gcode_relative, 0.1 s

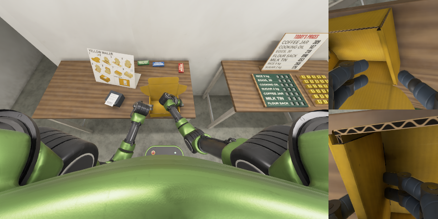R 507 -117 30, 16 -18 -97, -2 98 -19, 3, tips 0 -14 144, 12 7 142, -12 7 142. L 464 131 132, 44 -30 -85, 27 94 -19, 40, tips 0 29 146, 12 -28 147, -12 -28 146. Base. Head 0 66. Camera 91 1 910, 41 0 -91, 0 -100 0

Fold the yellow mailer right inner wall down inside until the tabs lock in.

T1 G91 G1 X4.1 Y-0.7 Z0.0 A0.0 B0.0 C0.0 S0.0
